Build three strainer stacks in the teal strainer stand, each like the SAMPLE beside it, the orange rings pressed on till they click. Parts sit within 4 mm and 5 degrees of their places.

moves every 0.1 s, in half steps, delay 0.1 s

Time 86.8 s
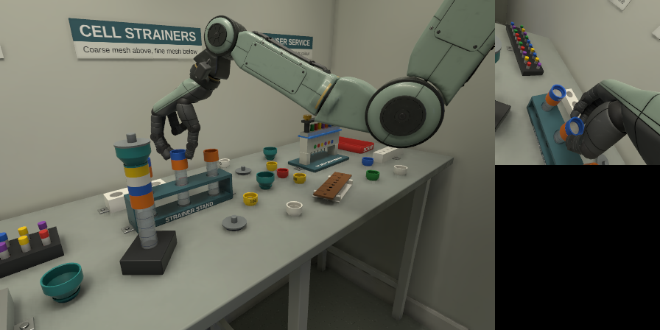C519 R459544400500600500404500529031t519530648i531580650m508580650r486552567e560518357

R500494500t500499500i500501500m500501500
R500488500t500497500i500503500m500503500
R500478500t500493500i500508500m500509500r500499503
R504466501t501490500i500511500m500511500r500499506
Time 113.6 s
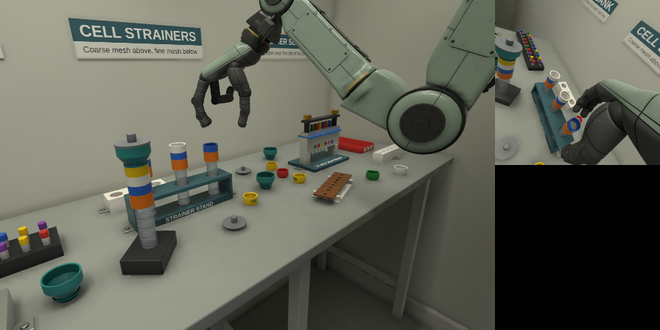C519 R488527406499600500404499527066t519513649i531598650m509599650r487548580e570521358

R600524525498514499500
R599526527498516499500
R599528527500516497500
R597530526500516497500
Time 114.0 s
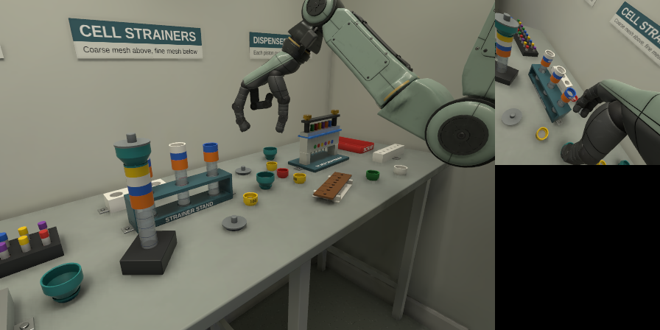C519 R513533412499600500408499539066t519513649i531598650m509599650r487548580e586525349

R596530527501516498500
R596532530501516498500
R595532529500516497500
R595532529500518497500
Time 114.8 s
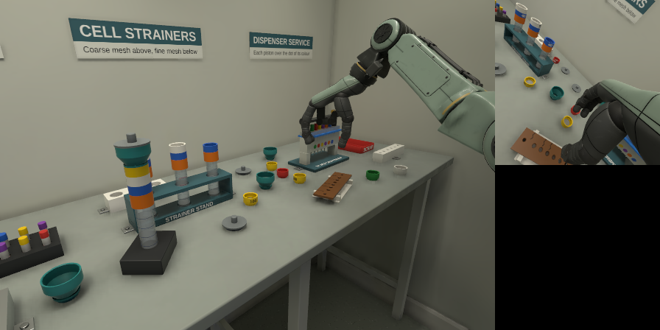C519 R555547426499600500420499560066t519513649i531598650m509599650r487548580e596526335

R595534532500516497500
R594532533501514496500
R594532533501514498500
R594534533501514498500
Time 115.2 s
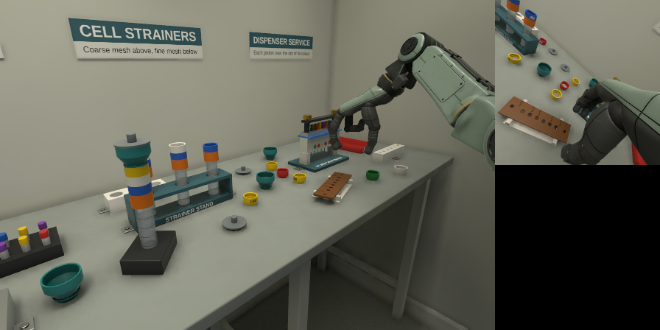C519 R576554433499600500428499569066t519513649i531598650m509599650r487548580e595526335

R594532536500514497500
R594530536500512497500
R594532536500512497500
R594530536501512498500
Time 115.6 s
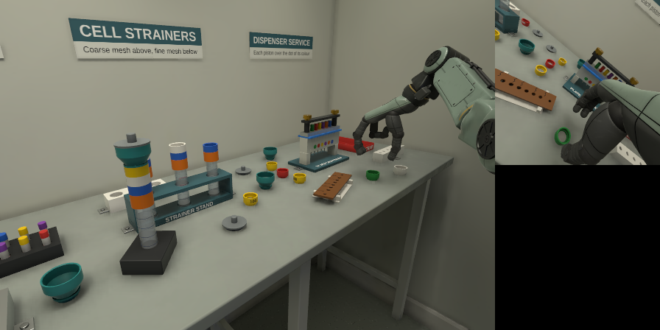C519 R597561441499600499435500576066t519513649i531598650m509599650r487548580e597526342

R590530535501510498500
R584530533500508497500
R566528526500506497500
R542522518
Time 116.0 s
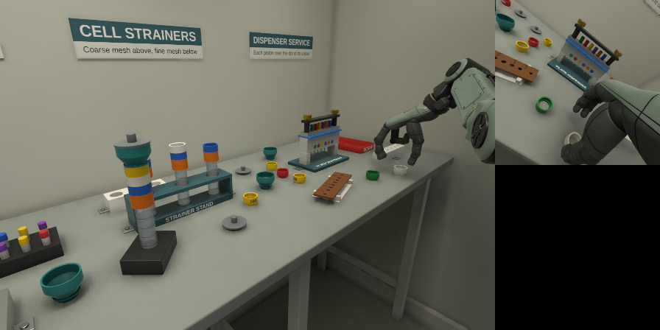C519 R615568448499600499439500580066t519513649i531598650m509599650r487548580e601525351

R519512508
hold
hold
hold
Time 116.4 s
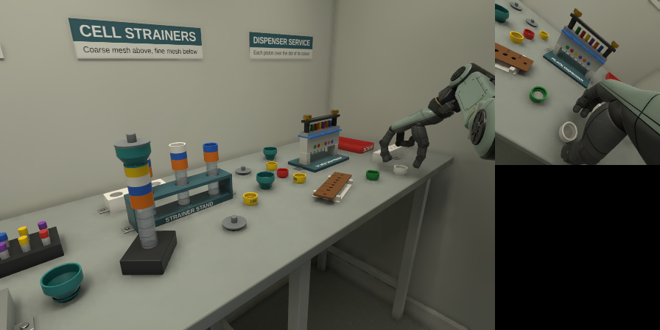C519 R617569449500600500440500580066t519513649i531598650m509599650r487548580e602525352

R500508500t500503500i500498500m500499500
R500514497t500506500i500495500m500495500
R500516497t500509500i500492500m500492500
R500514500t500511500i500490500m500489500
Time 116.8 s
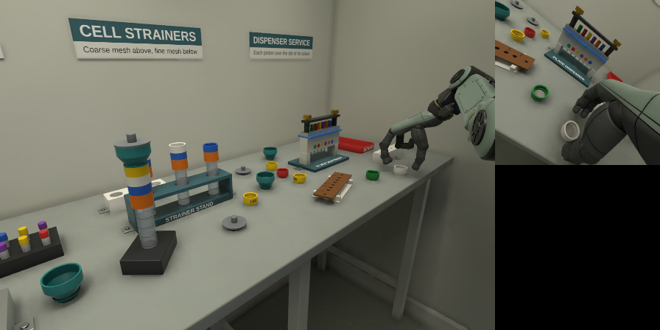C519 R617572448500600500440500580057t519518649i531594650m509595650r487548580e602525351

R500512500t500511500i500489500m500489500
R500512500t500510500i500488500m500489500
R500512500t500509500i500494500m500490500
R500510500t500503500i500494500m500495500
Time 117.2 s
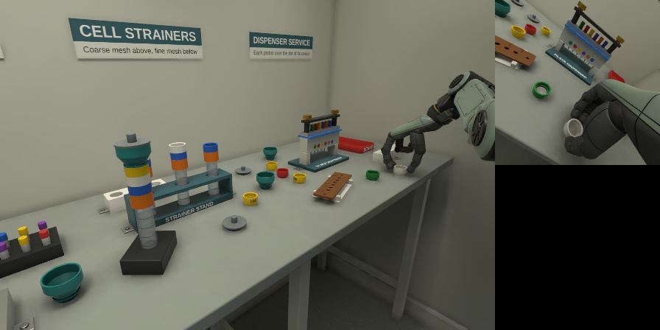C519 R617574448500600500440500580034t519529649i531582650m509583650r487548580e602525351

R500506500t500499500i500498500m499500500
Rt500504499i499495499m499499499r500500499
Rt501511497i499494498m500496498r500500496
hold
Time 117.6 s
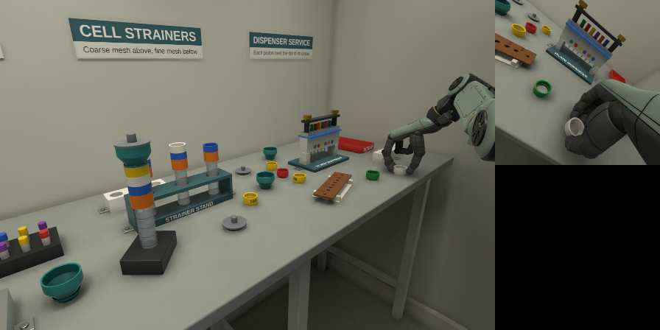C519 R617575448500600500440500580030t519530649i531579650m508580649r487548578e602525351

Rt501508498i499496499m500497499r500500496
Rt501508498i499495499r500500497
R498498499r500500497
R490482497r500501497
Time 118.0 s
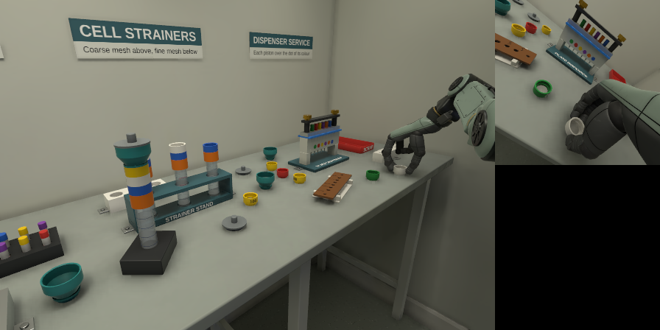C519 R617575448500600500440500580029t519531648i531579650m508580649r487548574e602525351

R477466494500502500500r500501497
R453458486
R428456479r500501497
R415458476t501509498m500496499r500501497
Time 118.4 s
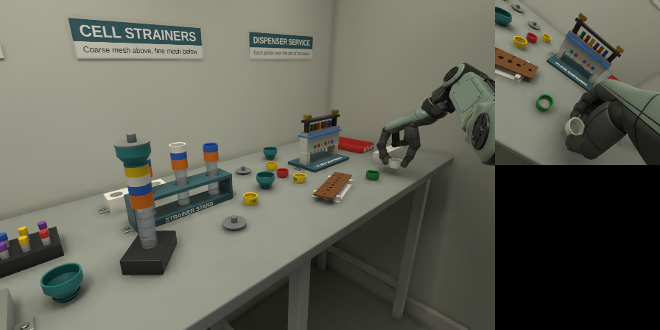C519 R607566445500600500441500580029t519531648i531579650m508580649r487549571e598526346

R410464475t501511498i499493498
R410468475t501512497m500495498r500501498
R409468477t501513497i499492498r500502499
R408470478t501514497i499491498m500493498
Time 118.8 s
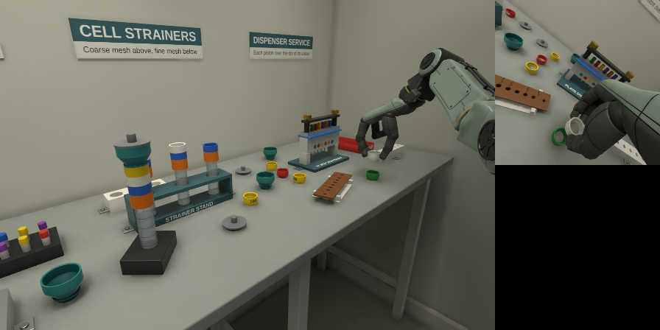C519 R589560440501600500441501580029t519531648i531579650m508580649r486551568e596526339

R406470477
R406470477
R406472477
R408472478
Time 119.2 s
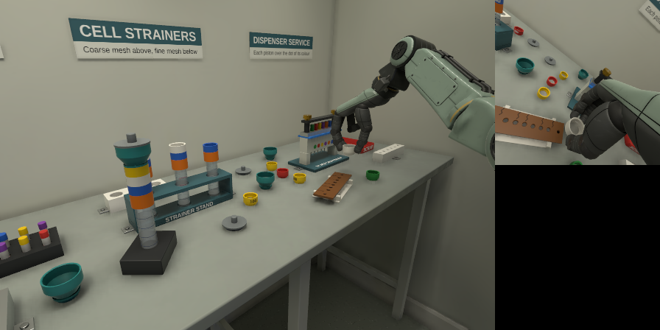C519 R566552434501600500441500580028t519531648i531578650m508579649r487552567e596526334

R408472478500498503500
R408472478502496501500
R406472477500496500500
R405472478499496502500
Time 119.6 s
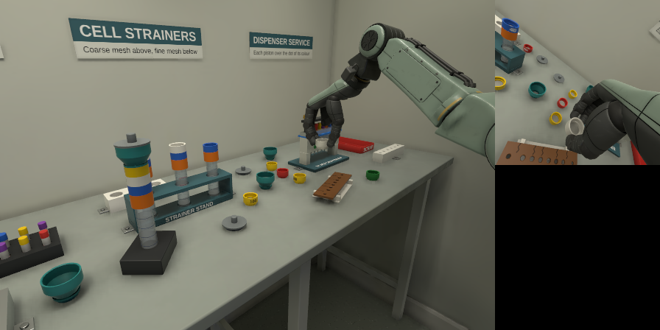C519 R545546429501600500439500579028t519531648i531578650m508579649r487552567e596526337

R405474481500494503500
R406476480499494502500
R405474478499494502500
R405474478500494503500
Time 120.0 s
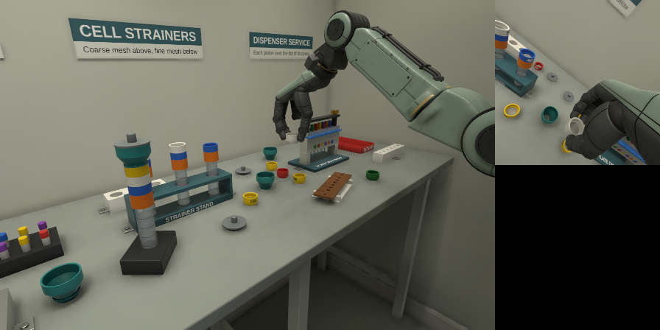C519 R523540424501600500436500577028t519531648i531578650m508579649r487552567e590526345

R405476478500494503500
R405478478499494502500
R404478480499494502500
R404482480499492502500
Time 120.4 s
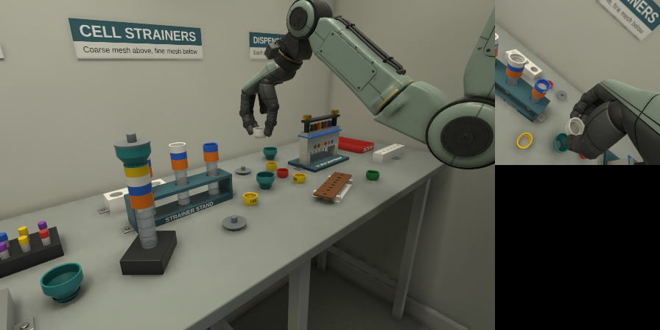C519 R502535419500600500433500574028t519531648i531578650m508579649r487552567e579524352

R404486480
R405490481502494501500
R412498482
R437510486499496502500
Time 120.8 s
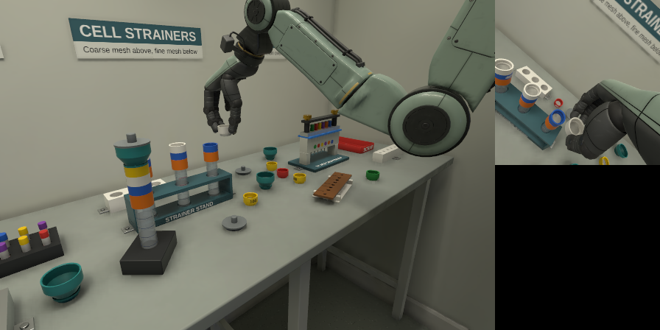C519 R481533415501600501430500571028t519531648i531578650m508579649r487552567e566520356

R462516493
R486512499
R497504500t502512498i499494499m500495499
Rt502510498i499495499m500496499
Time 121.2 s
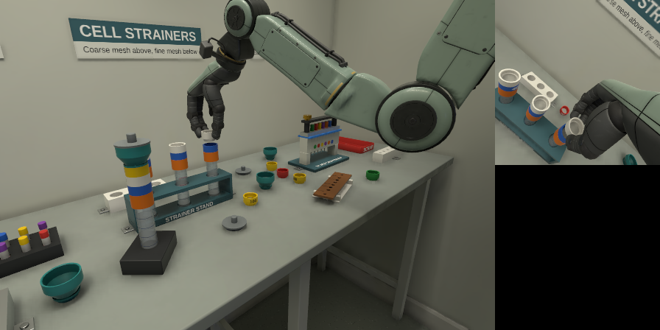C519 R476535414500600500429500570029t519531648i531578650m508579649r487552567e564520357

hold
R500502500i499494498
R500508500
R503514500
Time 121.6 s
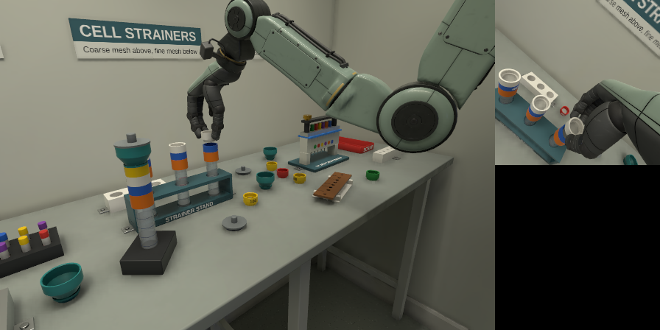C519 R475536414500600500429500570029t520531648i531579650m508579650r487552567e565520356

R503514500
R500512500
R500512500
R500512500
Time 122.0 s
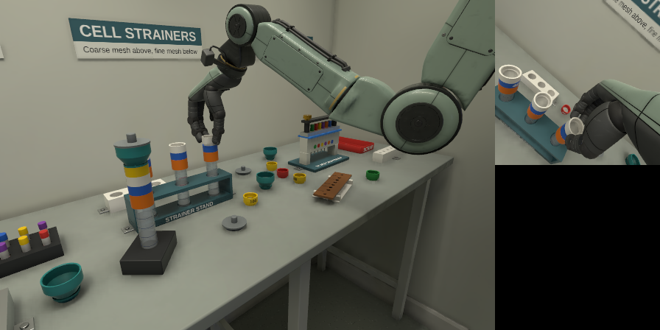C519 R476539414500600500429500570029t520531648i531579650m508579650r487552567e566520356

hold
hold
Rt500508499i500495499m500497499
R500500500t500503500i500498500m500499500
Rt500499500i500501500m500501500
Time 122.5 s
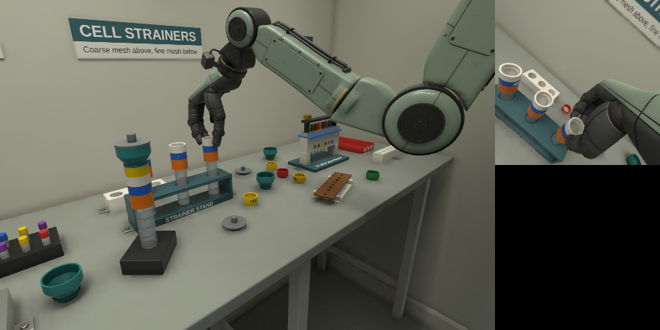C519 R476540414500600500429500570029t520530649i531579650m508579649r487552567e566521356

R500498500
R500494500t500499500i500501500m500501500
R500490500i500501500m500501500
R500478500t500497500i500503500m500503500
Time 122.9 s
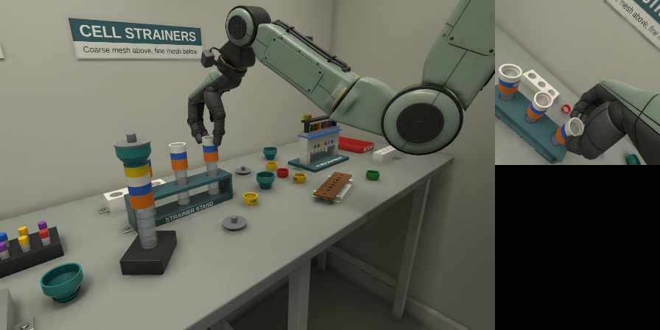C519 R476539414500600500429500570032t520529649i531580650m508581650r487552567e566520356

R503468505t500494500i500508500m500507500r500498503
R517466526500496500500t500491500i500511500m500510500r500497507
R533474552500492500500i500510500m500509500r500497508
R550496570500490500500m500506500r500498508
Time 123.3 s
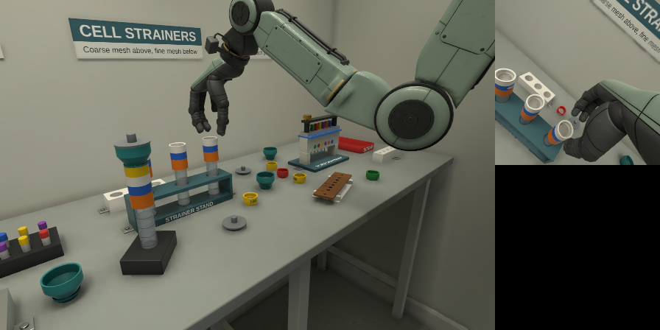C519 R478532418500600500427500569048t520522649i531589650m508589650r487550572e564520358

R559518577500488500500r500499505
R560534575500492500500r500500504
R558544571
R556550567500504500500
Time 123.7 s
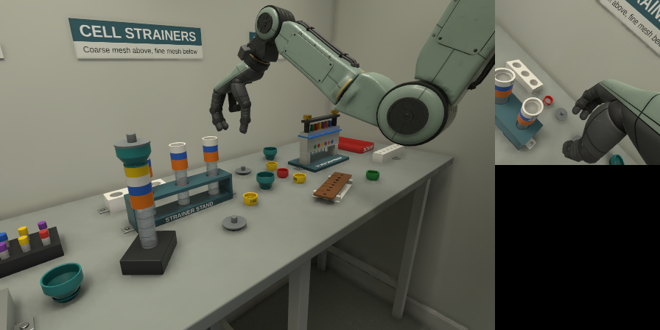C519 R492539436500600499423500563055t520519649i531593650m508593650r487548579e571520365

R556554567503510500500
R556556565503516500500
R557556563500522500500
R557556563500530500500
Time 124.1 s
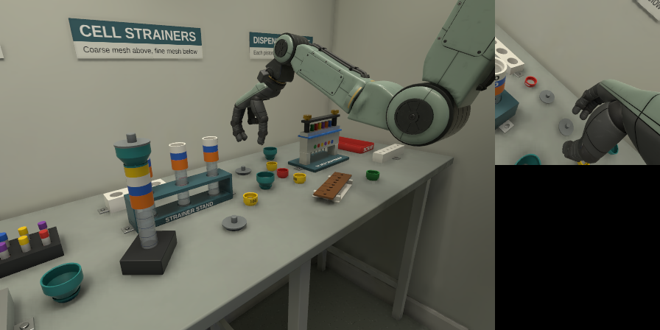C519 R503549449500600499429500570055t520519649i531593650m508593650r487549580e575520366

R556556565503532500500
R554558561503532500500
R549556554503530500500
R533548536501522498500
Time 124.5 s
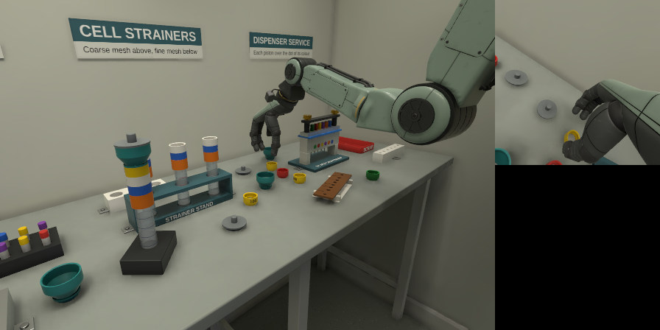C519 R516562463500600499447500585055t520519649i531593650m508593650r487549580e578521367

R513540516501514498500
R503522505503508500500
R500506500
hold
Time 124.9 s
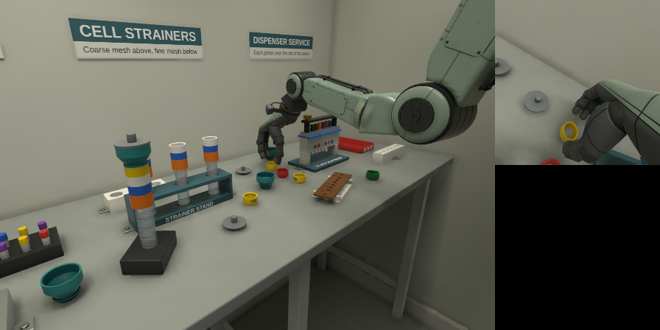C519 R519569467500600500455500589055t520519649i531593650m508593650r487549580e579521368

hold
R500512500t500502500i500498500m500499500
R501526498t500506500i500494500m500495500
R501530498t500509500i500491500m500492500
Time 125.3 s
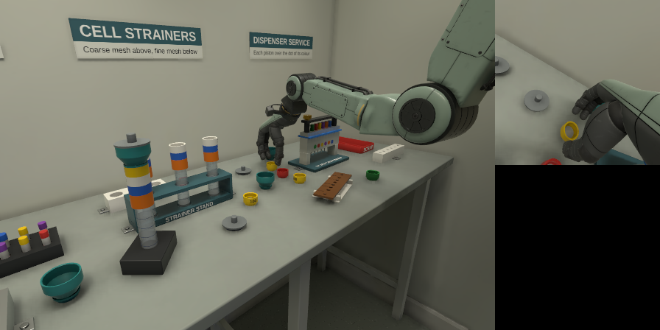C519 R519571467500600500455500589053t520520649i531592650m508592650r487549580e579521367

R500522500t500511500i500489500m500489500
R500512500t500511500i500494500m500489500
Rt500504500i500494500m500495500
Rt500499500i500498500m500499500
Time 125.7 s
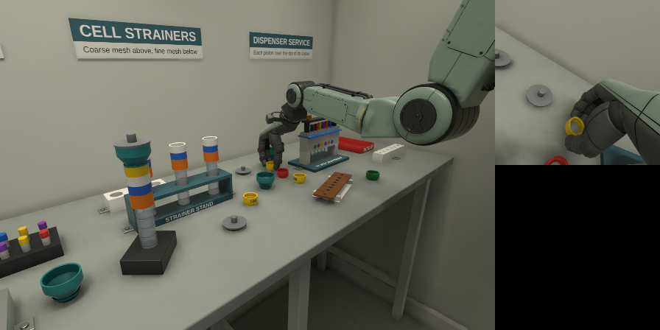C519 R519575467500600500455500589032t520531649i531582650m508581650r487549580e579521367

Rt500505498i499496499m500498499r500500499
Rt501512497i499495498m500496498r500500496
Rt501511497
R498496499t501510498i499494499m500495499r500500496
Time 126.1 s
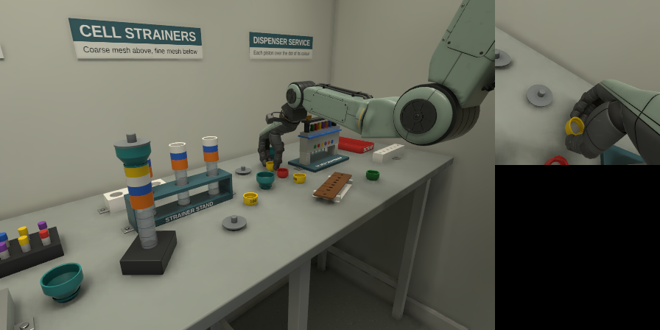C519 R519575467500600500455500589030t520531648i531580650m508581649r487549576e579521367

R493480492m500495499r500500497
R486460486500498500500r500500497
R471440472500494500500r500500497
R458426459498492499500t501511498r500501497
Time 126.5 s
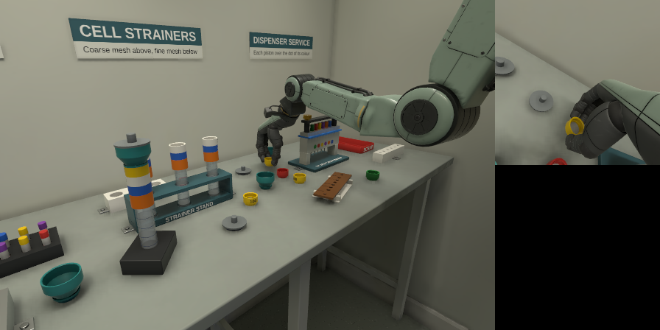C519 R515567463499600501454499589029t520531648i531580650m508580650r487549573e578521366

R452424452498492499500r500501497
R446426449500492500500t501512497i499494498m500494498r500501497
R441428446500492500500t501514497i499493498r500501497
R441430443498490499500m500493497
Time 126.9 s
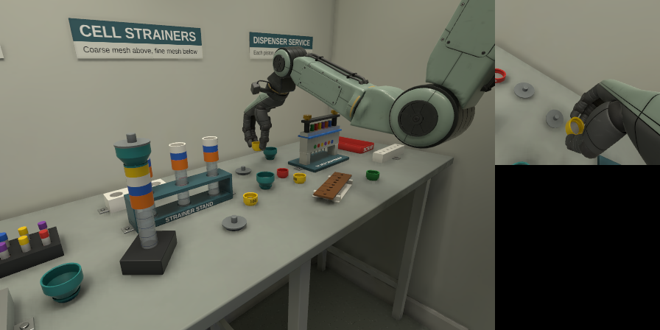C519 R504550452500600501448499586029t520532648i531580650m508580650r487550569e574521364

R441432443498490499500r500501498
R439436442497492500500r500501499
R437440438497494500500
R438442433500494500500
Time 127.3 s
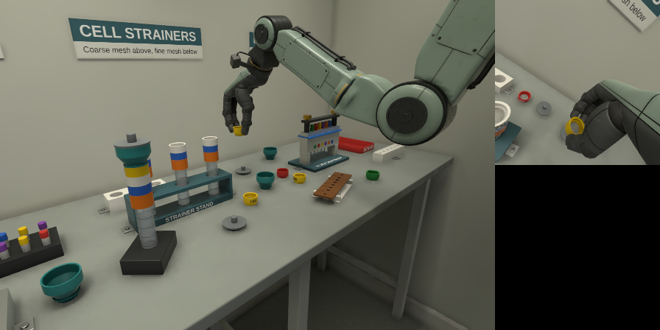C519 R490536439500600501443500582029t520532648i531580650m508580649r487551567e567519364

R440448430500494500500
R443454427497494500500
R451474420497496500500
R462496419
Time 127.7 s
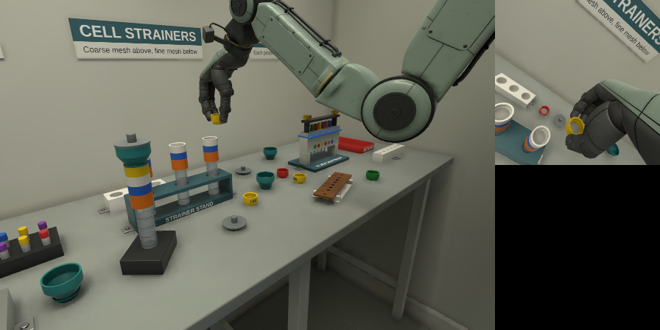C519 R478526422500600501440499580029t520532648i531580650m508580649r487551567e560517361

R482520442500498500500
R495532473
R502524491t501512497m499495498
Rt501510498i499495499m499496499
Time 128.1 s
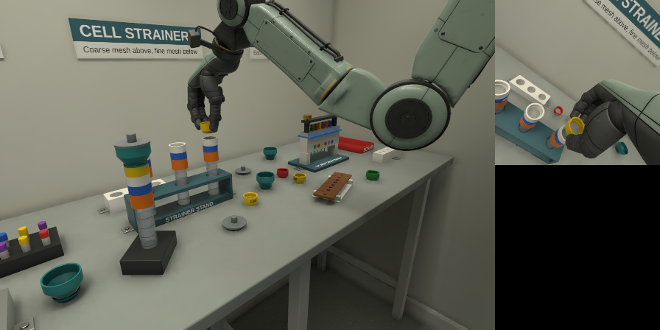C519 R476531413500600501440499580029t520532648i531580650m508580649r487551567e561519357

hold
hold
R503508500
R503516500
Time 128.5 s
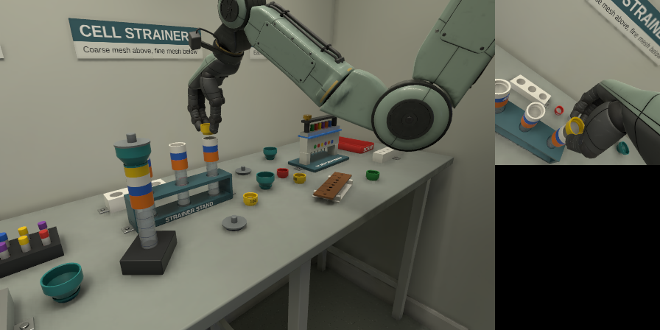C519 R476531413500600501439499580029t520532648i531580650m507580650r487551567e562519356

R502516501
R500512500
R500512500
R500512500
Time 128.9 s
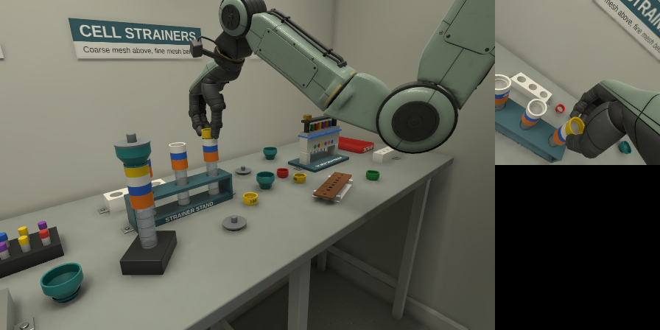C519 R476535413500600500439500580029t520532648i531580650m507580650r487551567e563520355

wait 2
Rt500508498i500496499
R500500500t500503500i500499500m500499500
R500498500t500499500i500501500m500501500
R500498500
